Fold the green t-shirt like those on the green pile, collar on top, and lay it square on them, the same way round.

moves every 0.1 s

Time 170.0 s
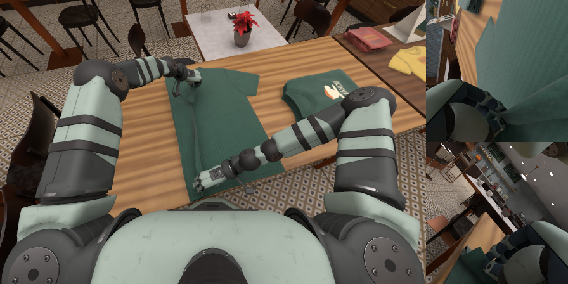C563 R490636278454588484417452473000t513536603i518548606m503548606r489541602e585565307 L478632398487591539405500469000t511457600i518450606m503450606r489457602e444553313 E500563

R503506500499502504500 L506515500502502500500
R503505500499501504500 L504513500
R502505499499501503500 L503511499501501501500
L501506499501501501500
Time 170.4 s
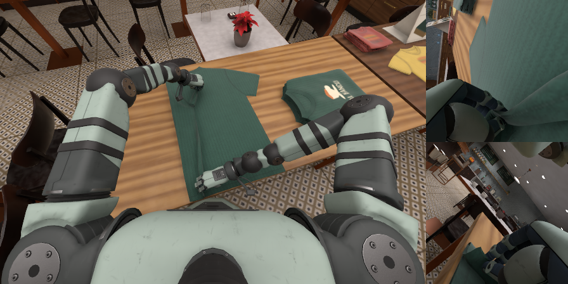C563 R491638278450585484419447475000t513536603i518548606m503548606r489541602e588569305 L480638398487591540404500470000t511457600i518450606m503450606r489457602e445559314 E500563

R500501499
hold
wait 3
R499499499
R498498499 L499499499
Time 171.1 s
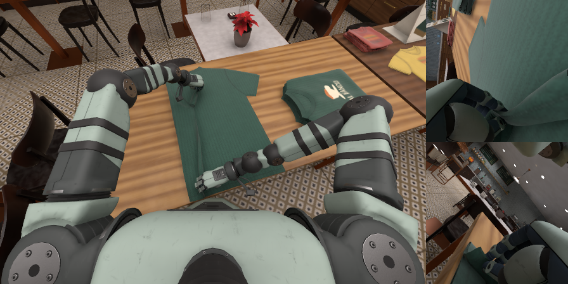C563 R490638278450585484419447475000t513536603i518548606m503548606r489541602e588570305 L480638398487591540404500471000t511457600i518450606m503450606r489457602e445559314 E500563

hold
hold
hold
R500501499501500498500 L499502498
R500502499501500496500t505531481i498475488 L499504498
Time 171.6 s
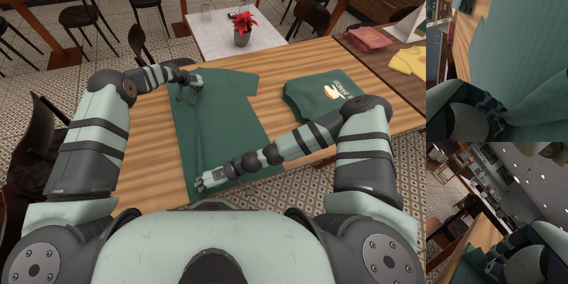C563 R490638278451586485418448475000t513536603i518548606m503548606r489541602e587569306 L480638399487591540404500471000t511457600i518450606m503450606r489457602e445560314 E500563

R500502499502500495500t503524487i499481491m501491495r500501500 L499504498t505484491i498518492m501510495r500499500
R501501499502500494500t500508497i499491496m501496498r500505500 L500503499t503500500i499508497m501505498r500496500
R502501500502500494500t499493501i500502499m500503499r500510500 L501501499t503515505i501499500m501499500r500492500
R503500501502500495500t499494502i501499499m500499499r500505500 L504500498501500500500i502501500m501501500r500495500
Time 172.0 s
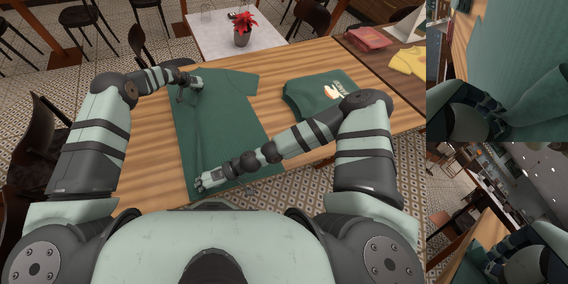C563 R491639278458590487414456474001t513535603i517548606m503549605r489546602e585566307 L480640398487591540404500471000t511461601i518450606m503449606r489453602e445561314 E500563

R505500500502500495500t499491502i501503500m500502500r500506500 L507499498t503518504i500497500m501497499r500494500
R506499501502500495500t500493501r500503500 L510499498501500501500t501508502i500499500m500499500r500499500
R507499501502500495500t500494500i500505500m500505500r500506500 L512499498502500501500t500505500i500496500m500496500r500496500
R508500502502500495500t501500500i499501500m500501500r500501500 L513499498t499499499i500499500m500499500r500499500
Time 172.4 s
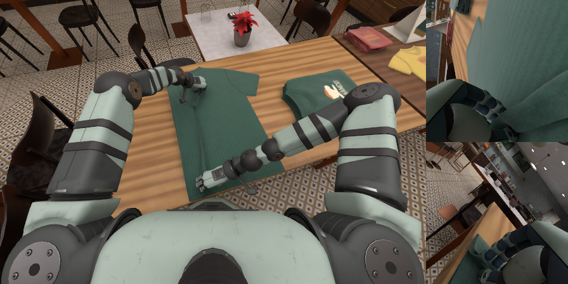C563 R493639279464593489411462473013t512526605i518552605m503551605r489552602e585561307 L484640398487590542404499471015t513476605i518448606m503448605r489448602e448561314 E500563

R508500502501500494500t500498500i499503500m500503500r500503500 L514500498t500502499i500496500m500496500r500495500
R508499502501500495500t500499500i500502500r500501500 L513500498501500500500t499500500i500499500m500499500r500499500
R508499502501500496500t500496500i500505500m500505500r500505500 L513499498502500500500t500503500i500496500m500496500r500496500
R509500502501500497500t500493500i500507500m500507500r500507500 L514498498502500500500t500506500i500494500m500494500r500494500
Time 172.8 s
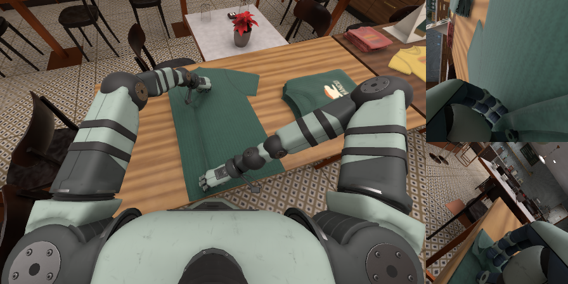C563 R497639280471595491409469472018t512524605i518555605m503555605r489555602e585557306 L489640398487589544404500471019t512477605i518445606m503445605r489445602e452561314 E500563

R509500502501500497500i500506500m500506500 L514498499502500501500t500508500i500492500m500492500r500492500
R509499502501500498500 L514499499502500501500
R509499502501500498500 L514499499
R509499502501500498500 L514498499502500500500
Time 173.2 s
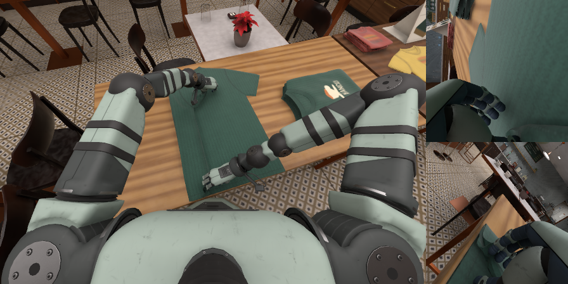C563 R501639282474596492408473472030t512518605i518561605m503561605r489561602e587554304 L495640398486588546404500471034t512484605i518437606m503437605r489437602e455561314 E500563

R508499503501500497500 L513498497
R507499504 L512498496502500501500e505501498
R506498504501500498500 L511496495501499500500
R507496504 L510494495499497500500
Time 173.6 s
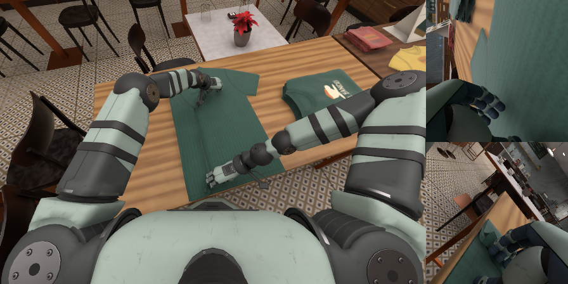C563 R505639283477597493407476472030t512518605i518561605m503561605r489561602e589551303 L501639397485587547405500470035t512484605i518437606m503437605r489437602e458561313 E500563

R506492504500501498500 L510490494498497499500
R506489505 L510488493498497499500
R505486506501502499500 L510485493499497499500
R505484506501502499500e509488490 L510484492499497500500
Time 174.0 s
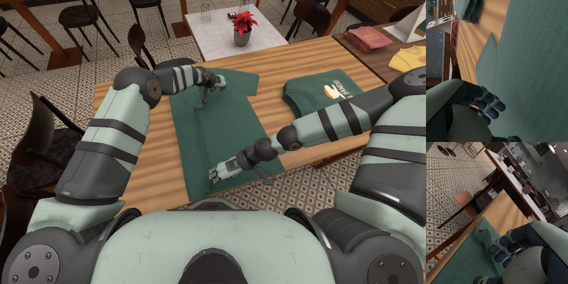C563 R507634286478597494406477473030t512518605i518561605m503561605r489561602e592546299 L505635395484588544406500466035t512484605i518437606m503437605r489437602e461556312 E500563

R504482505e508487490 L508481492498497500500
R503482505500501499500e506486490 L507482492498497499500
R501489504e503491494 L504489494
R500496501500500499500e500497498
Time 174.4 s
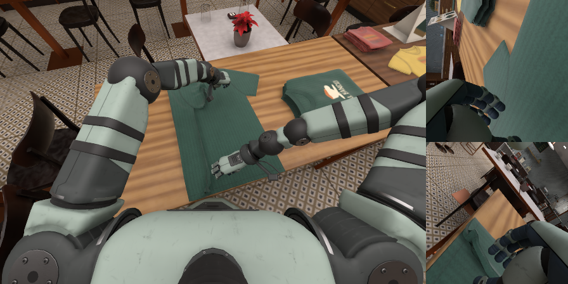C563 R509628288479598494406479475030t512518605i518561605m503561605r489561602e594542296 L508629393483589542407500462035t512484605i518437606m503437605r489437602e462550311 E500563

hold
L499499499
R497499498t500503500i500498500m500498500r500498500 L497499498t500497500i500503500m500502500r500502500
R488500493501499498500t500505500m500499500r500497500 L486499498500499500500t501495500r500503500
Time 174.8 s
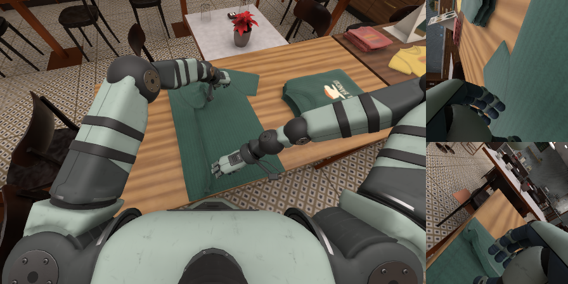C563 R509628288480598494406479474029t512518605i518560605m503560605r489561602e594541295 L508629392483589542407500462034t512484605i518437606m503437605r489437602e462549311 E500563

R478501488502499496500t501513497i500493499m500497499r500495500 L473500498501498500500t501485497i499508498m500504499r500506500
R473502486502499494500t500503500i500497500m500497500r500497500 L467501498501498500500t500498500i500503500m500503500r500502500
R474502486502498494500t500502500i500498500m500499500r500496500 L468503497501498500500t500498500i500504500m500505500r500504500
R477503487502498495500t501512496i500493498m500496499r500496500 L472503498t500500501m500504500r500505500
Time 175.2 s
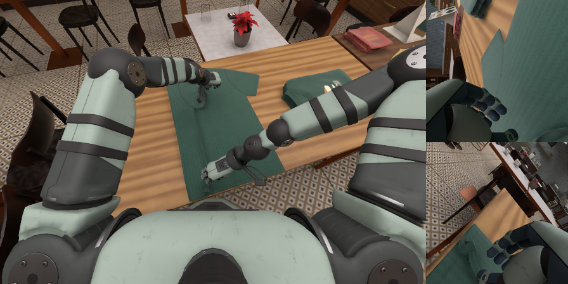C563 R500629284488599496405487472019t513525604i518556605m503558605r489556602e580538303 L497629392481589543408500460022t513477604i518443605m503441605r489442602e456546311 E500563

R479504487502499496500t500500501i500498500m500498500 L476504498501498501500i500504500m500505500r500505500
R480505488501499496500t500500501i500497500m500496500r500496500 L477505498t500497500i500504500m500505500r500506500
R481506489501499496500i500499501m500496501 L477507498500498500500t500497500i500504500m500505500
R482508489502500496500i500497500m500496500 L478508498500498500500t500499500i500501500m500501500
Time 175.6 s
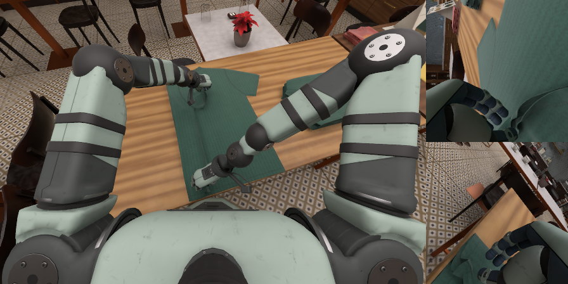C563 R491631279494600498405494470012t513528604i518552605m503553605r489551602e564537307 L487632392480588543410500457013t513474604i518448605m503448605r489449602e450545311 E500563

R483509490502500497500t500506499m500499500 L481510497501498500500t501489497i500506498m500503499
R487510492501500497500t501516494i500492497m500497498 L485511498501498501500t499500500i500501500m500501500
R491510494501500497500t500502500i500499500m500499500 L490512499501498501500t500499500i500501500
R497510496501500498500t500494502i500502501m500499501 L496511501t501488496i499507498m500504499
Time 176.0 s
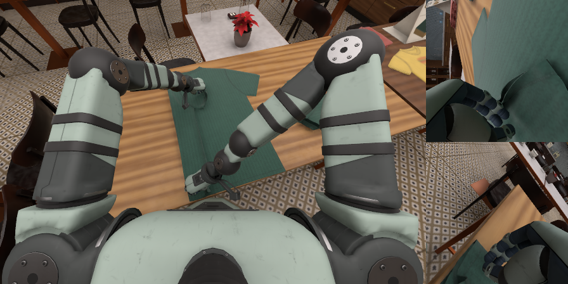C563 R486636276499600499405499470000t513537602i518547604m503550604r489551602e553539309 L480637392478588543411500455008t513470604i518450605m503449605r489450602e448547312 E500563

R501511498 L500510503t500502501i500500501m500501500
R504510499 L504509504501500501500t500497499i500502499m500502499
R505508499 L506507504502500501500t499507502i500496501m500498501
R506504500 L508504504502500501500i500497501
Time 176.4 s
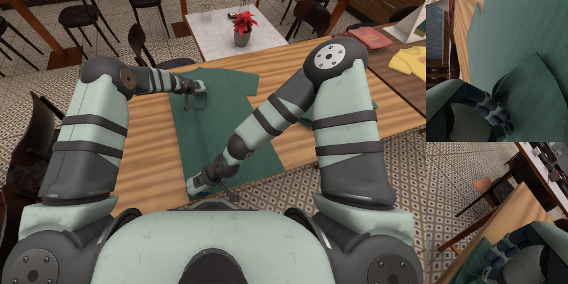C563 R487640276500600500405500470008t513529605i518550605m503550606r489551602e552542310 L481641394477587544411500455002t513467603i517453604m503451604r489450602e449552313 E500563

R507502500 L508501505503500501500
R509500501 L509500507503500501500
R512500502 L511500508503500501500
R513500504 L512500508503500501500
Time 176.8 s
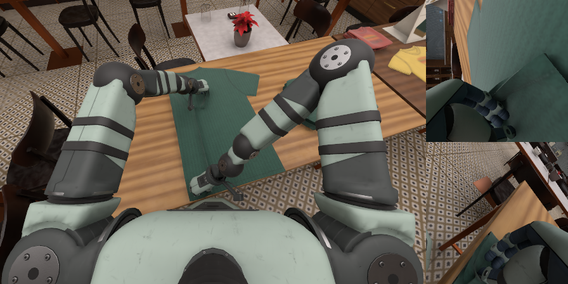C563 R491641277500600500404500470009t513529605i518550605m503550606r489551602e556543310 L485641397476585547411500455008t512471604i517450605m503450605r489450602e453555314 E500563

R513500504 L513500508503500502500
R513500504 L512500508503500502500
R513499503 L511500507i501498500
R512499502e517501498 L511501506502500501500
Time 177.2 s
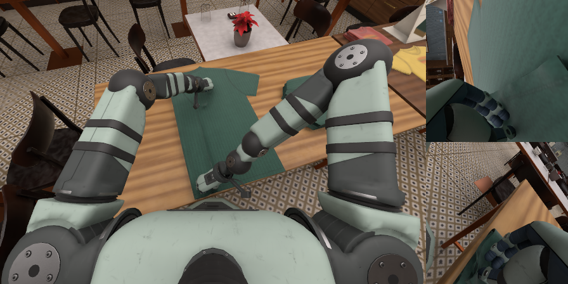C563 R496641279500600500404500470009t513529605i518550605m503550606r489551602e562542309 L490641401474582550411500455008t512471604i517452605m503450605r489450602e457559314 E500563

R511500502e516502498 L511500507503500501500
R511500502e514501498 L512500507503500501500i500497501
R511500502e512500497 L512500507502500501500
R511500502e513499497 L511500507502500502500i500496501
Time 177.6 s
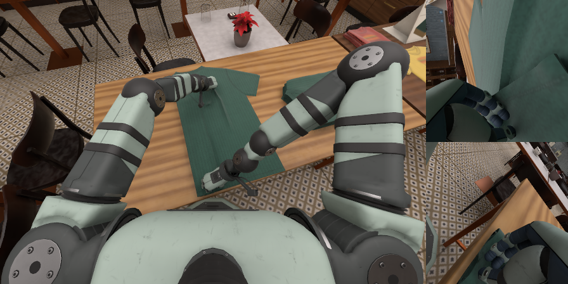C563 R501641280500600500405500470009t513529605i518550605m503550606r489550602e568543308 L495642404473580553411500455008t512471604i518451605m503450605r489450602e461565313 E500563

R511500502e512500496 L510500507502500502500i500496501
R510499503e512499496 L510500506502500501500
R510500503e513498497 L508501505503500501500i500496502
R509500503500500499500e510499497 L506500502503500501500
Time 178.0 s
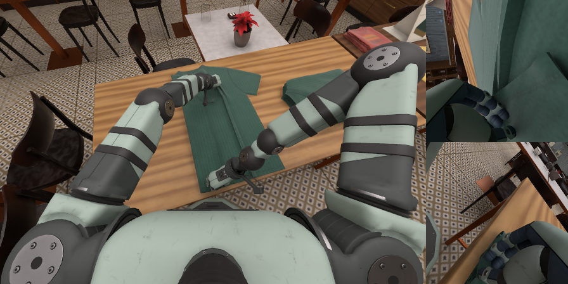C563 R505641281499600500405499470009t513529605i518550605m503550606r489550602e573542307 L499642408471578556411500455008t512471604i517451605m503450605r489450602e465571312 E500563

R508500503 L503500500
R506497504 L501498498499500499500i501496501
R505494506500501500500 L501494496497500498500i501496501
R503490508 L501489493495500498500
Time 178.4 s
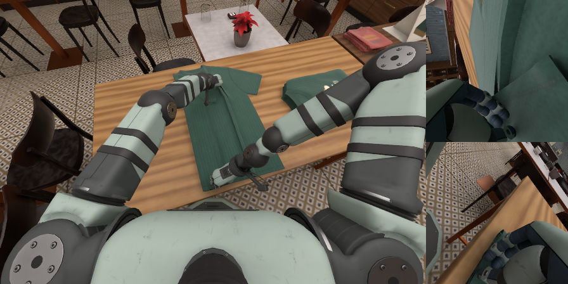C563 R508640283500600500404500471009t513529605i518550605m503550606r489550602e577541305 L500641407472579555411500454009t512471604i518448606m503450605r489450602e466571312 E500563

R502487508500502500500 L500484490495500497500
R500483509 L500479487495500497500i500502499
R499480510 L500476484495500497500
R498478512500501500500 L499475482494500497500i499502499
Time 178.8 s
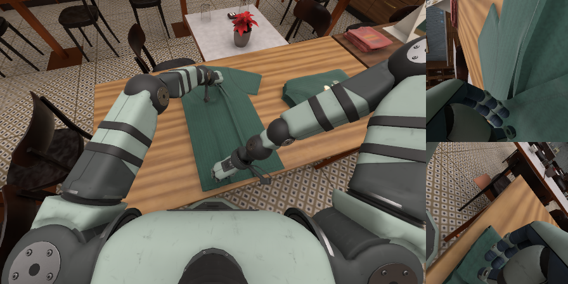C563 R509633287500600500404500472009t513529605i518550605m503550606r489550602e579534301 L501634403475584549411500454009t512471604i518449606m503450605r489450602e463559312 E500563

R498479512 L498476482495500497500e488471498
R499486507500501500500 L499484487497500498500i500501500
hold
R499499500
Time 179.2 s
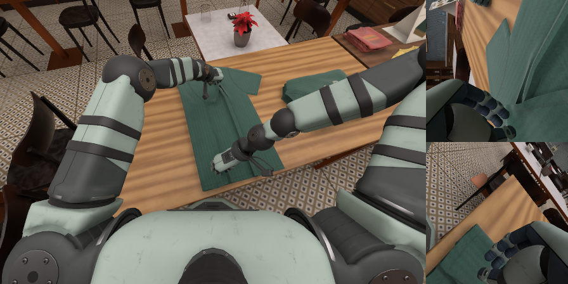C563 R509627291500600500404500474009t513529605i518550605m503550606r489550602e581530298 L501627398477587545411500454009t513471604i518450605m503450605r489450602e460550312 E500563

R499500500
L499499499
hold
R499500498
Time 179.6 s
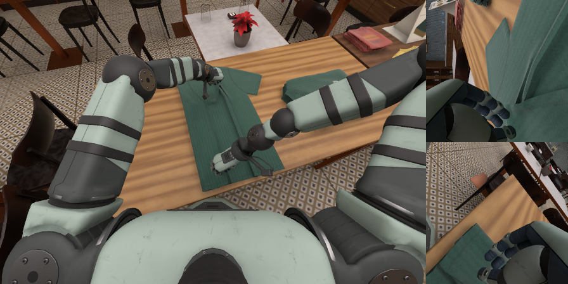C563 R508627291500600500404500474009t513529605i518550605m503550606r489550602e581530297 L501627398477587545411500454009t513471604i518450605m503450605r489450602e460550311 E500563

L498499499
hold
hold
hold
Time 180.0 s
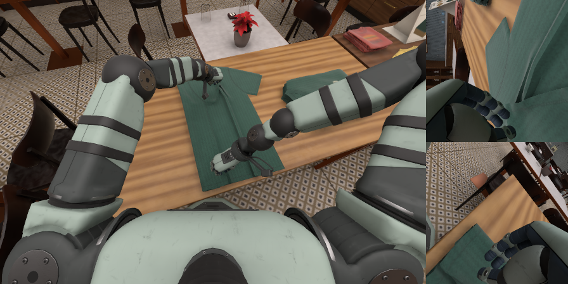C563 R508627291500600500404500474009t513529605i518550605m503550606r489550602e581530298 L500627398477587545411500454009t513471604i518450605m503450605r489450602e460550311 E500563

B500498503
B500490512
B501479525
B502468539
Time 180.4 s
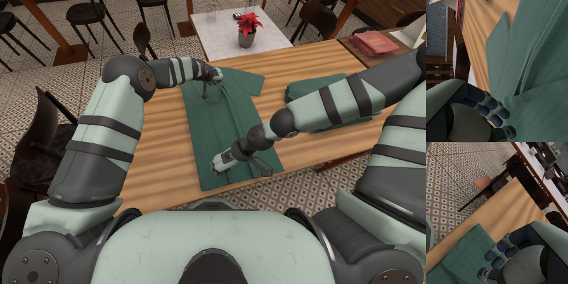C563 R509627291500600500404500474009t513529605i518550605m503550606r489550602e582530297 L501627398478587545411500454009t513471604i518450605m503450605r489450602e461550312 E500563

B503458551
B504451561
L501499499 B505445568
B506440574
